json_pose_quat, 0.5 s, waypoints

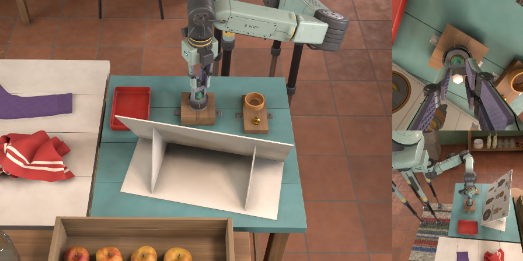R 577 -318 139, 0 0 -100, -38 93 0, 22. Camera 1653 -476 1225, -63 9 -77, 12 99 1
{"arm": {"position": [0.577, -0.318, 0.139], "rotation": [0.000, -0.193, 0.981, 0.000], "gripper": 0.022}}

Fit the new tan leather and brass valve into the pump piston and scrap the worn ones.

{"arm": {"position": [0.577, -0.318, 0.140], "rotation": [0.000, 0.268, 0.963, 0.000]}}
